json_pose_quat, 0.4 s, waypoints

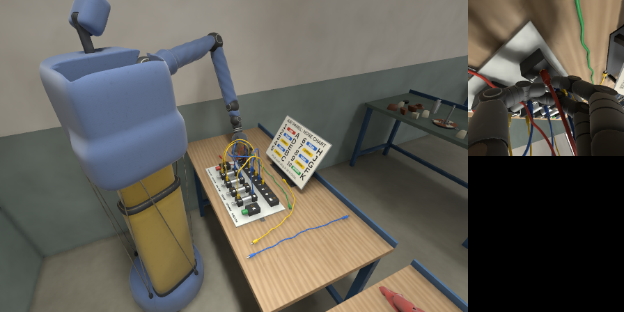R -221 -648 923, -48 27 -83, -83 -46 33, 0, tips 0 -12 158, 15 17 159, -15 -3 157. Base. Camera -1072 355 1847, 56 -60 -57, -74 -67 -2
{"arm": {"position": [-0.221, -0.648, 0.923], "rotation": [0.018, 0.803, -0.521, -0.287], "gripper": 0.000, "thumb": [0.000, -0.012, 0.158], "index": [0.015, 0.017, 0.159], "middle": [-0.015, -0.003, 0.157]}, "base": [0.000, 0.000, 0.000]}

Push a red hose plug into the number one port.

{"arm": {"position": [-0.221, -0.648, 0.926], "rotation": [0.011, 0.804, -0.520, -0.289], "thumb": [0.000, 0.008, 0.144], "index": [0.015, -0.006, 0.149], "middle": [-0.015, -0.015, 0.149]}}
